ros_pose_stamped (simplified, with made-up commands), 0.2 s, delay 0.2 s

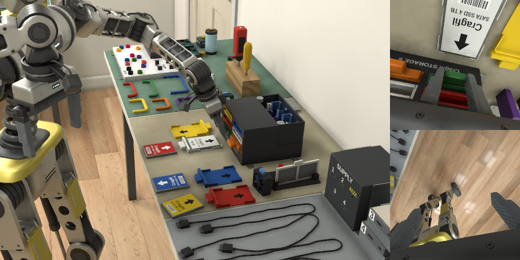R 287 -351 413, 0 1 -100, -29 -96 -1, 110. L 461 364 61, 31 17 -93, -49 87 0, 34. Base. Camera 744 -1128 931, -21 84 -50, 97 24 1
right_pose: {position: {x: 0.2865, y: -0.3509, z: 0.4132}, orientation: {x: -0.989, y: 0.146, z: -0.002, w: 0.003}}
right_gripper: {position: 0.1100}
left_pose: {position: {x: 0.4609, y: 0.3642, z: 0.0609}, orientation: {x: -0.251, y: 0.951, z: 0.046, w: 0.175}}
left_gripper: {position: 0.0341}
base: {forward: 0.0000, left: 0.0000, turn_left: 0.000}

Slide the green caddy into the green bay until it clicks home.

right_pose: {position: {x: 0.2896, y: -0.3495, z: 0.4130}, orientation: {x: -0.989, y: 0.146, z: 0.000, w: 0.002}}
left_pose: {position: {x: 0.4623, y: 0.3651, z: 0.0597}, orientation: {x: -0.250, y: 0.948, z: 0.050, w: 0.192}}
left_gripper: {position: 0.0223}
base: {forward: 0.0004, left: 0.0002, turn_left: -0.001}
